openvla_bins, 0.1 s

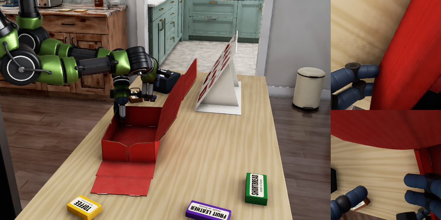R -41 -65 1311, 14 65 75, -29 75 -60, 44, tips 0 -31 129, 12 30 131, -12 30 130. L -173 48 1321, -9 92 37, 25 39 -89, 2, tips 0 6 126, 12 -16 131, -12 -9 130. Base. Camera 600, 0 -91 -41

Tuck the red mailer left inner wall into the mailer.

128 134 130 128 129 129 89 128 128 128 128 128 128 128 128 128 128 128 128 128 128 128 0 128 128 128 128 128 128 128 128 128 128 128 128
